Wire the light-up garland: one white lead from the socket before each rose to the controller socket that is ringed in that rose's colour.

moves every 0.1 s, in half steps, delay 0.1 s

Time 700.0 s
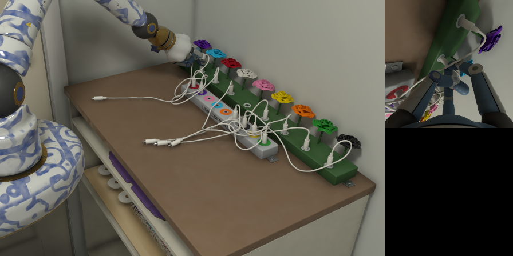C533 R515670596564563543555423531013t500528602i507503643m493503643e425578531

Rm520492486
R499522502
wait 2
Rt500500502i497499497m503499497
Ri509505499m491505499
Rt500500501i510504499m490504499
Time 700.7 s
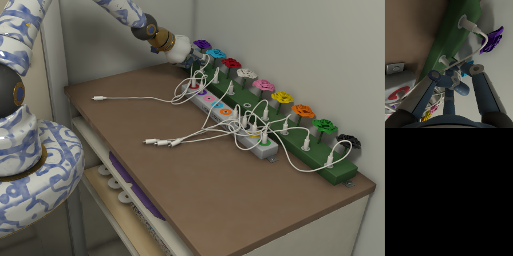C533 R515671596564563543555423531016t500529602i508506643m492507642e425579531

Ri510503498m489503498
Rt500500499i509504501m487504500
Ri502502503m496502503
Ri497499503m504498503
Ri495498503m508497503
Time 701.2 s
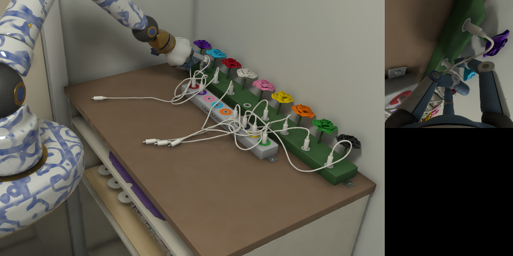C533 R515673597564564542556424532034t500529602i520510643m478511642e426580532

Ri497498502m505498502
Rt500500501m502499502
Ri499500501
Rm501500501
R498498499
R495492496
R491482492
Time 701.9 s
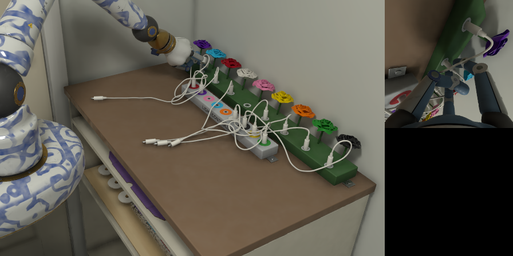C533 R515673596564565542556424532027t500529603i515509646m485509646e426580532

R485474490
R482470488
R482462478496500505500
R485458462490500512500
R489458434477500528500
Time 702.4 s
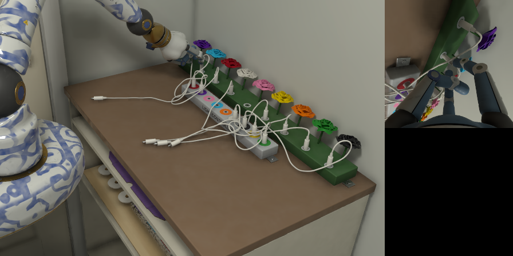C533 R511666593563565542557424533026t500528603i515509646m485509647e422573528

R495462411466498539500
R502472396461498548500
R506482391457498553500
R508490388457496556500
R510496389457496556500
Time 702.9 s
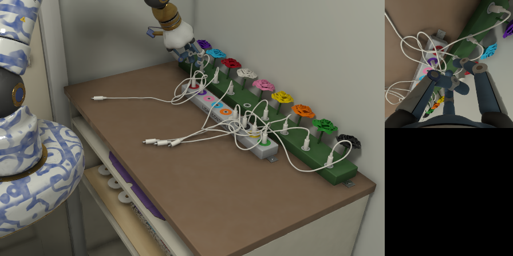C533 R508659571535591521577459549026t500529603i515509646m485509647e429562515

R511500391456496557500
R511506391456498557500e584558514
R511512391459498557500
R508518391459496557500
R506526391460496555500
